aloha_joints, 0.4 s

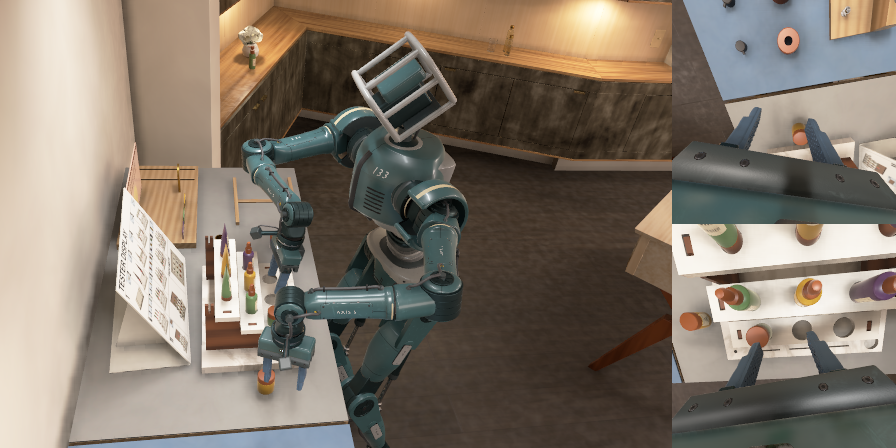R joints 86 -1 -89 93 74 -94 99, 403 90 136, 21 -3 -98, -11 -99 1, 62. L joints 102 62 -107 86 93 -83 75, 498 404 139, 2 4 -100, 79 -61 -1, 62. Torso joints 438. Base. Camera 860 1216 1188, -39 -72 -58, -91 41 10
[1.777, 1.080, -1.873, 1.503, 1.630, -1.453, 1.317, 0.57, 1.507, -0.015, -1.546, 1.624, 1.298, -1.644, 1.736, 0.56, 0.438, 0.000, 0.000, 0.000]

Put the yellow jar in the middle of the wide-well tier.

[1.726, 0.955, -1.936, 1.689, 1.456, -1.360, 1.782, 0.57, 1.520, 0.317, -1.474, 1.929, 1.400, -1.654, 1.438, 0.56, 0.437, 0.000, 0.000, 0.000]
